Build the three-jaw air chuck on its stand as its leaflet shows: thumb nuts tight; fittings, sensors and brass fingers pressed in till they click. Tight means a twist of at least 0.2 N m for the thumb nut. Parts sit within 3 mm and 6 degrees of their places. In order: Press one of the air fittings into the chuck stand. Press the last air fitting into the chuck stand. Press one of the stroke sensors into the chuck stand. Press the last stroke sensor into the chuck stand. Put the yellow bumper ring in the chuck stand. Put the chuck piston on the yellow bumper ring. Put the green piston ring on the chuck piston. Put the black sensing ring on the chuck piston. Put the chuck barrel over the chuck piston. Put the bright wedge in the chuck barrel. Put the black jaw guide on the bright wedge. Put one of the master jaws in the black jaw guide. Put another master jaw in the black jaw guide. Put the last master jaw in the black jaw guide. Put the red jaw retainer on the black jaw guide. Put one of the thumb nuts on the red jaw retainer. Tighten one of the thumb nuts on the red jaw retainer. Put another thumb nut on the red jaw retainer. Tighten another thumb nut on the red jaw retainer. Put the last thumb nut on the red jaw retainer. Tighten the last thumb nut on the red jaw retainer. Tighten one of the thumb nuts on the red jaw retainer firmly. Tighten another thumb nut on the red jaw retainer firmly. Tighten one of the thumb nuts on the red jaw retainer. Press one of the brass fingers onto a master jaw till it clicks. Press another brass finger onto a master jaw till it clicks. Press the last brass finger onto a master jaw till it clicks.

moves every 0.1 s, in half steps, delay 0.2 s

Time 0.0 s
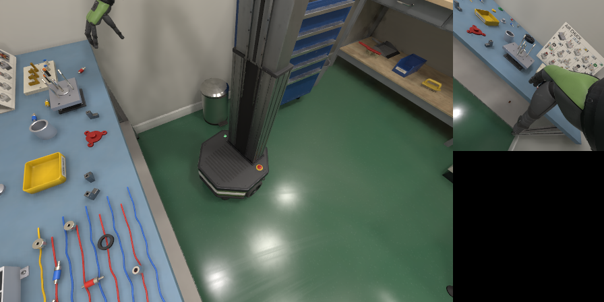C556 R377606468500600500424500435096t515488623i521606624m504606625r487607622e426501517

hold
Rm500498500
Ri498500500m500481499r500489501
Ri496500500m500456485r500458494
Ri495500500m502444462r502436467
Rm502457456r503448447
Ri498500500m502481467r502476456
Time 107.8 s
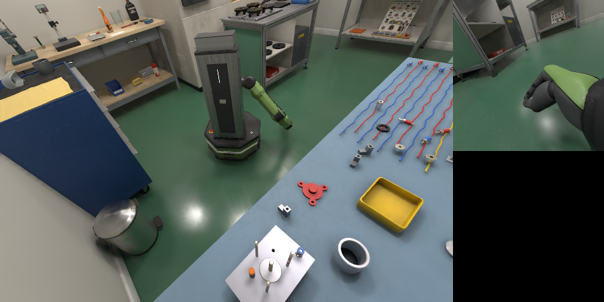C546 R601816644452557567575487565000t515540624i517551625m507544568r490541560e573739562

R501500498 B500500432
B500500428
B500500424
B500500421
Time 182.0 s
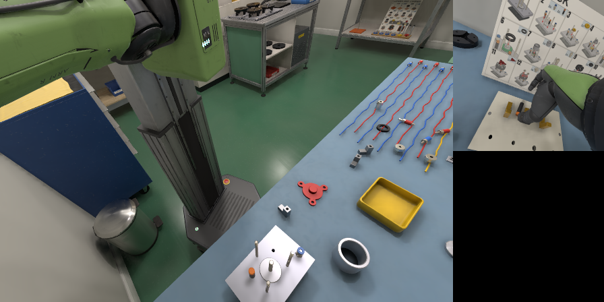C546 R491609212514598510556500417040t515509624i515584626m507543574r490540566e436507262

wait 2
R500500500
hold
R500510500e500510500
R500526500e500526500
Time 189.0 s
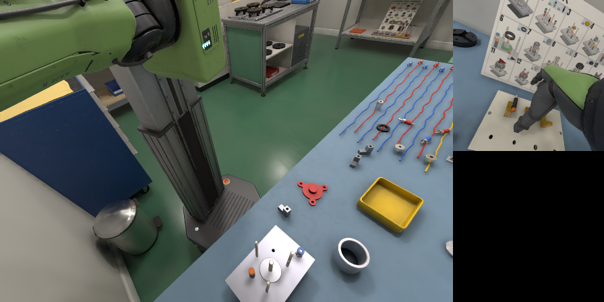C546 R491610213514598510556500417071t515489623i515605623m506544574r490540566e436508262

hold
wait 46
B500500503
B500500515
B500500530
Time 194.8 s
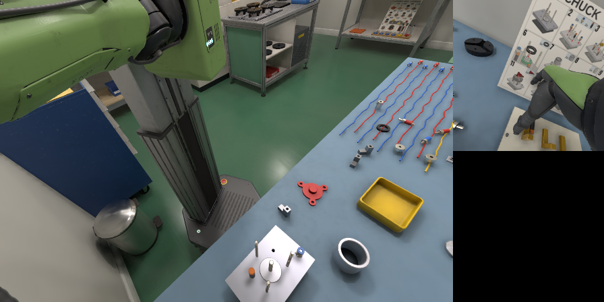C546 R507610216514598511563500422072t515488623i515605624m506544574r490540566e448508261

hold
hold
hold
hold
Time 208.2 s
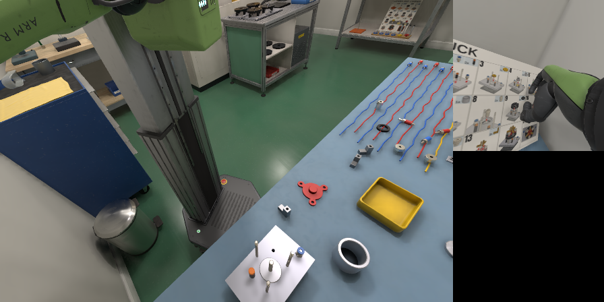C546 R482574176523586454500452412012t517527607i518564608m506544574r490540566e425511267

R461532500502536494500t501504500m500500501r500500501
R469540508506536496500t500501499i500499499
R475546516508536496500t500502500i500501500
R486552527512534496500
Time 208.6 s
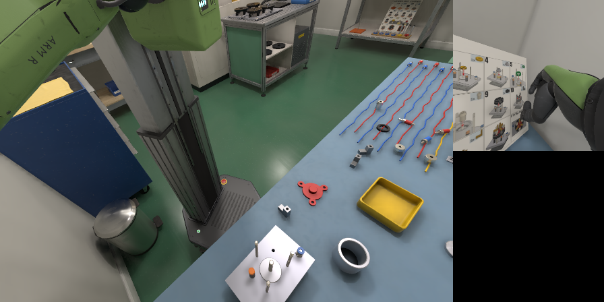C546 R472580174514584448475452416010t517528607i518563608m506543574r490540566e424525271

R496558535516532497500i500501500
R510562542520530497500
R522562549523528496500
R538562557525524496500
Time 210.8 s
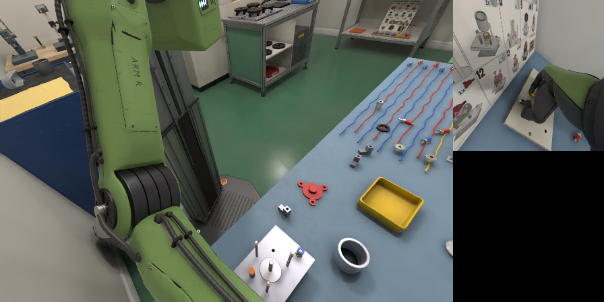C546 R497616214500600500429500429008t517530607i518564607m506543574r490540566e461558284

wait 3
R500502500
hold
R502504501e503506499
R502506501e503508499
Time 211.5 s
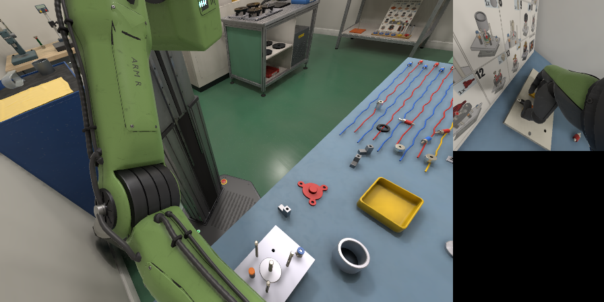C546 R496616214500600500429500429008t517530607i518564607m506543574r490540566e461558284

R500506500e503508499
R500506500e503506499
R500508500e503508499
R500508500e503508499
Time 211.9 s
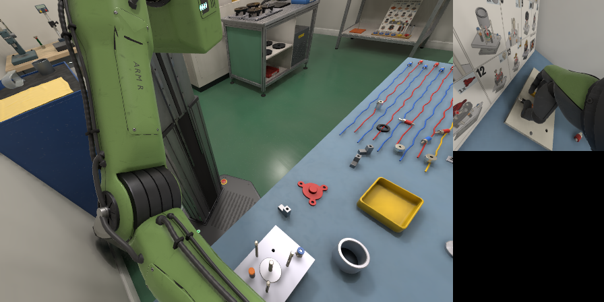C546 R497617214500600500429500429008t517530607i518564607m506543574r490540566e461560284

R500508500e503508499
R500510500e502510501
R499510502e502510501
R499510502e502510501
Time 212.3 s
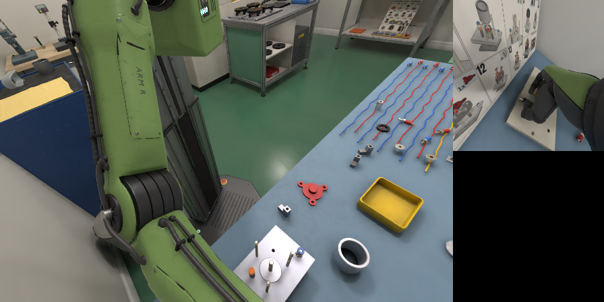C546 R497619214500600500429500429008t517530607i518564607m506543574r490540566e462561284

R502510501e503510499
R502510501e503512499
R500508500e503510499
R500508500e503508499
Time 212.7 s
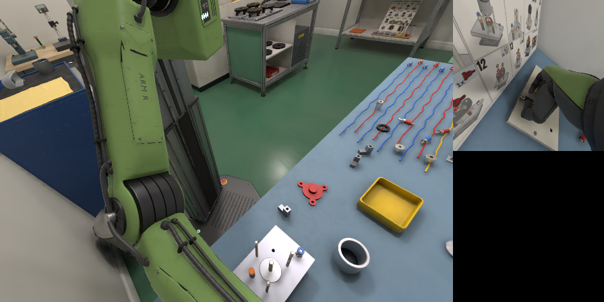C546 R497621214500600500429500429008t517530607i518564607m506543574r490540566e462564284

R500508500e502508501
R499508502e502508501
R500508500e502508501
R500508500e503506499
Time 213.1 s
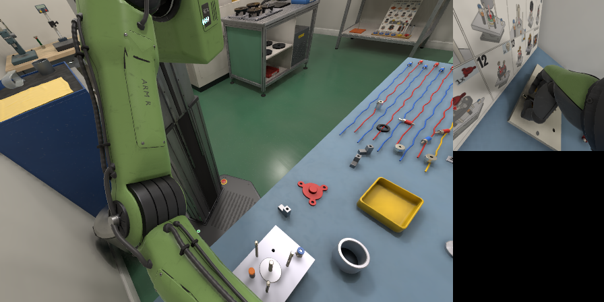C546 R497623214500600500429500429008t517530607i518564607m506543574r490540566e461566284

R500506500e503506499
Re502504501
R501502503
hold
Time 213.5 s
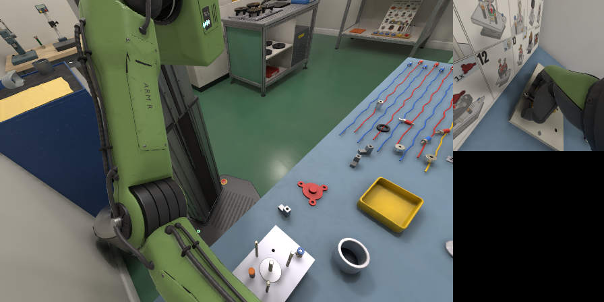C546 R497624214500600500429500429008t517530607i518564607m506543574r490540566e462567284

R500502500
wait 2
R499500502
R499500502500502500500t500504500i500496501
Rt500505500
Ri500495500
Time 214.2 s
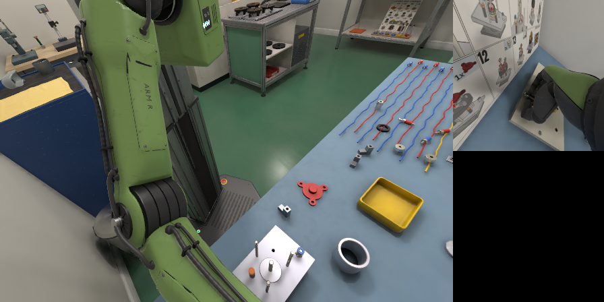C546 R497625214500600500429500429008t517530607i518564607m506543574r490540566e461567284

R499502502i500495500
Ri501495500
Rt500498499i500499499
Rt501501498i501498498m500500498r500500498
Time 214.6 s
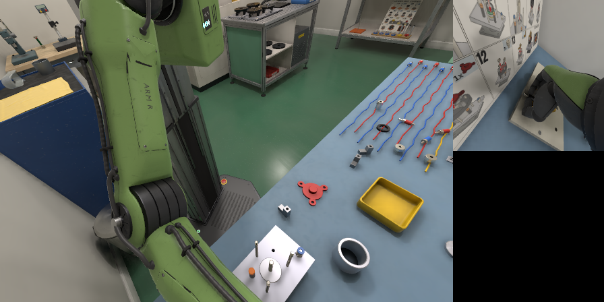C546 R496625214500600500429500430002t517535607i518559608m506543574r490540566e461567284

Rm500500497r500500497
Rt500504498i500497499m500500497
Rt500503499m500500497r500500497
Rm500500497r500500497
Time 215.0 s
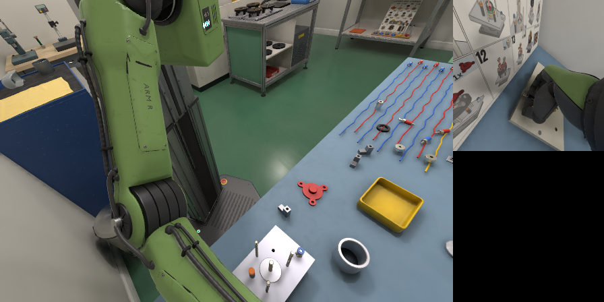C546 R496625214500600500429500430002t518534606i519558607m506544572r490540564e461567284

Ri500497499m500500497
Rm500500497r500500497
Rm500500497
Rt500503499m500500497r500501498
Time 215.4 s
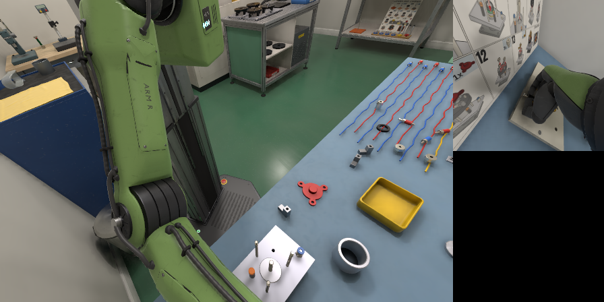C546 R496625214500600500429500430001t518535606i518558607m506544569r490540561e461567284

R500498500
R500490500e500492500
R500478500i501496499m500501499r500501499e500480500
R500470500e500472500
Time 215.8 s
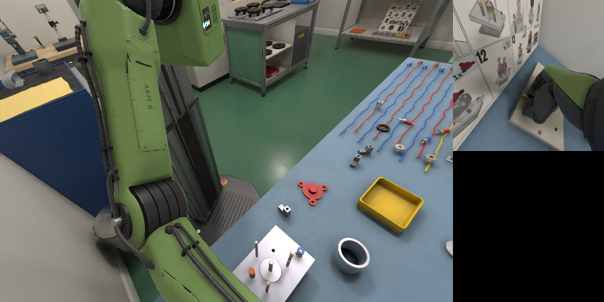C546 R496625214500600500429500430001t517535606i518557607m507544565r490541558e461567284

R499478502e500478500
hold
hold
hold
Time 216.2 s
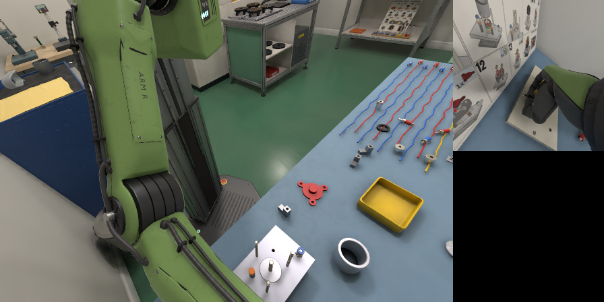C546 R496620214500600500429500430001t517534606i519557608m507545564r490542558e461562284

hold
hold
R500494500
R500486500e501488498
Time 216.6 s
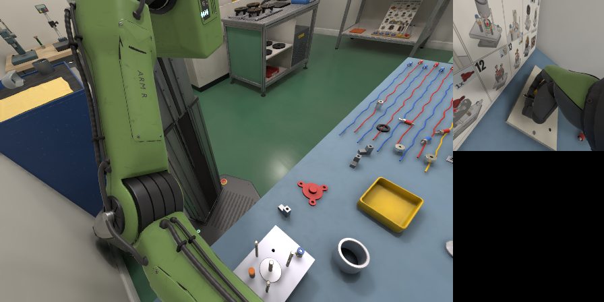C546 R496620214500600500429500430001t517534606i519557608m507545564r490542558e461563284

R500474500e500474500
R500460500e500460500
R499448502e499454497
R499440502e499452497
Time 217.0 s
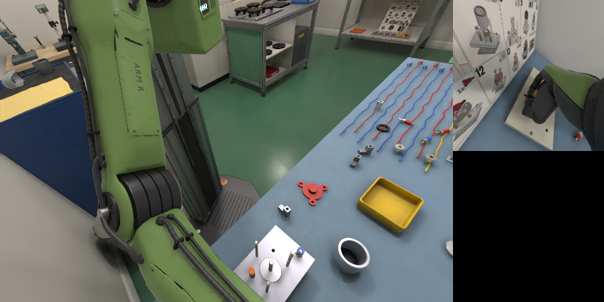C546 R496615214500600500429500430001t517534606i519557608m507545564r490542558e461558284

R499446502e499454497
R500452500e500454500
R500454500e500454500
R500454500e500454500
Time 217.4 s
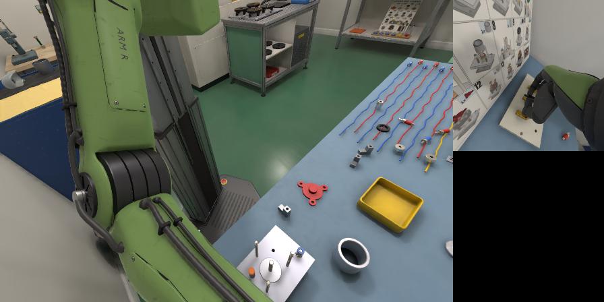C546 R496603214500600499429499430001t517534606i519557608m507545564r490542558e461547284

R499454502e500454500
R499460502t501504499e502456501
R499474502e502464501
R500490500
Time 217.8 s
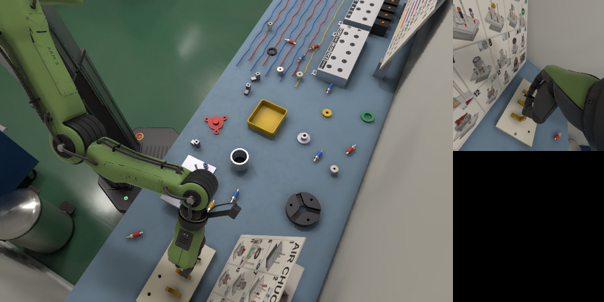C561 R470701286500600499457499410001t517534606i519557608m507545564r490542558e413646340

R500498500
hold
hold
hold
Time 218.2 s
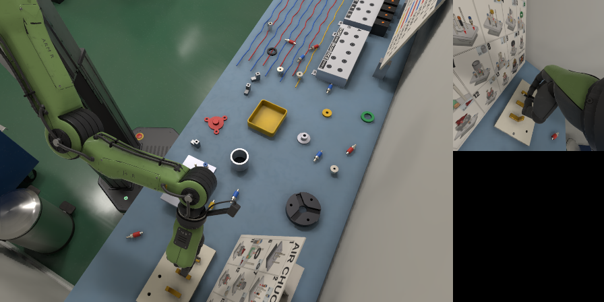C561 R470699286500600500457500410001t518535607i519557608m507545564r490542558e413642340

R485508508499506502500
R469520518497512503500
R457536526497516503500
R451546526499518502500
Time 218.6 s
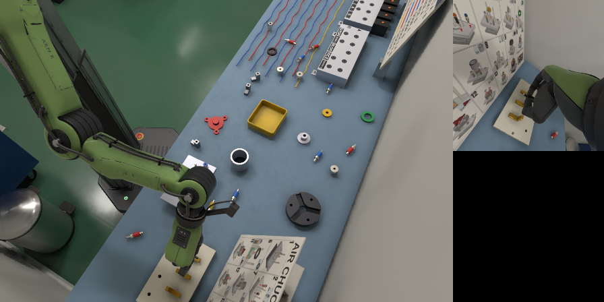C561 R467701288499600499454499411001t518535607i519557608m507545564r490542558e411643341

R448558527499520502500
R452562525500518500500
R458562522500516500500
R464558517501512498500
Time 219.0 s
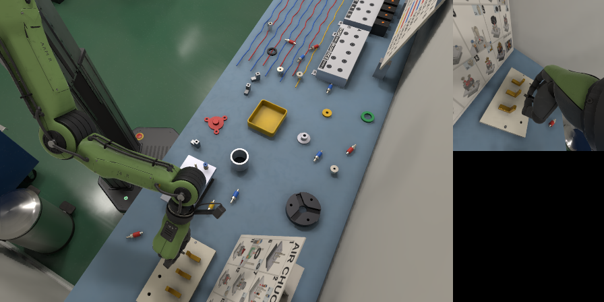C561 R457711293498600498443498418001t518535607i519557608m507545564r490542558e406646343

R473552513501508498500
R480544511501506498500
R485536508501504498500
R488528508501502498500
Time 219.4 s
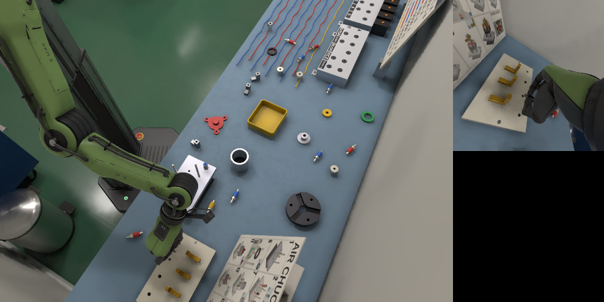C561 R450724296499600499436499423001t518535607i519557608m507545564r490542558e403650347

R493514505
R499504502
hold
hold
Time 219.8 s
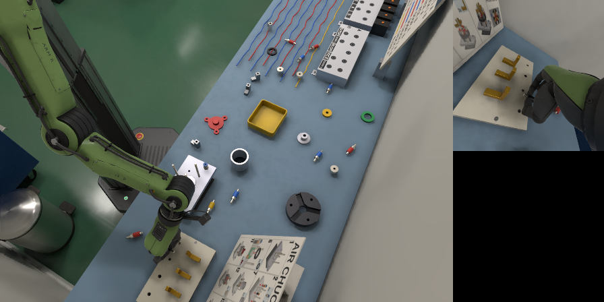C561 R448728297500600500436500423001t518535607i519557608m507545564r490542558e403651348

hold
hold
R501500498500502500500
hold
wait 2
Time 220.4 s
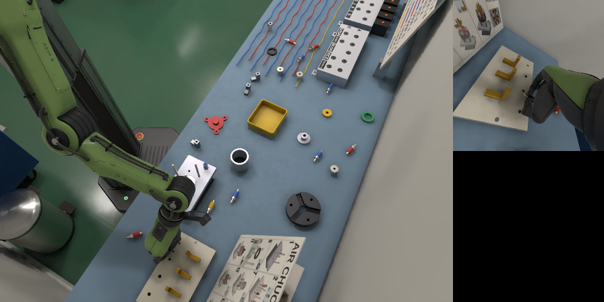C561 R449728297500600500435500424001t518535607i519557608m507545564r490542558e404651348

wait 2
R500502500
R502504501e500506500
R502506501e498510499
R500508500e498510499
R500508500e500508500
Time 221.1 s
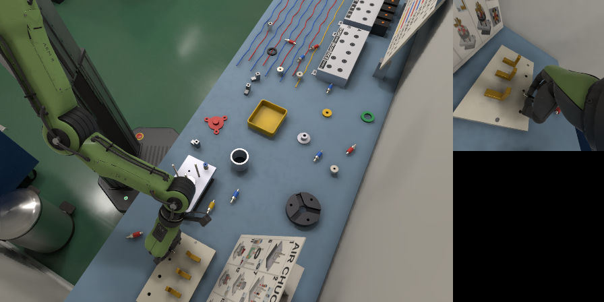C561 R449729297500600500435500424001t518535607i519557608m507545564r490542558e404652348

R500508500e500508500
R500506500e500508500
R500506500e500506500
hold
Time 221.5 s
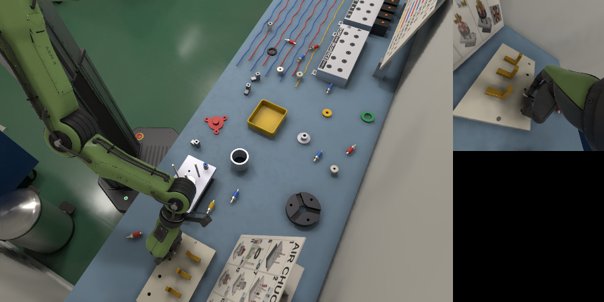C561 R449730297500600500435500424001t518535607i519557608m507545564r490542558e404653348

hold
hold
Rt501502499i500498499
Rt500501500i500499500
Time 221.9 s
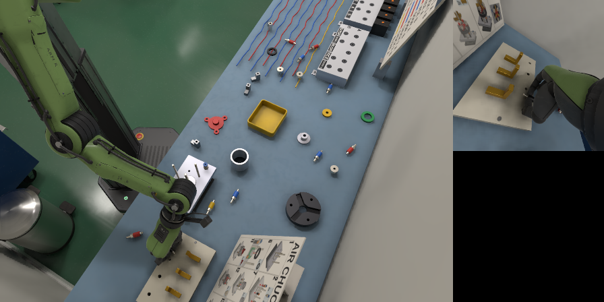C561 R449731297500600500435500424001t518535607i519557608m507545564r490542558e404654348

Rt500499500i500501500
Rt500497500i500502500
Rt500496500i500504500
Rt500495501i500506499m500500501r500500501
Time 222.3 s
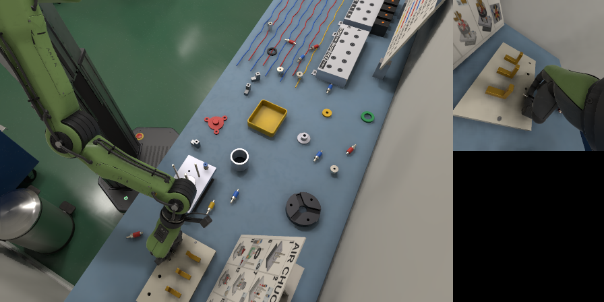C561 R449731297500600500435500424002t518534607i519558608m507545564r490542558e404654348

Rt500498500i499505500m500499505r500499504
Rm500500506r500499505
Rm500500506r500499505
Rm500500505r500499504
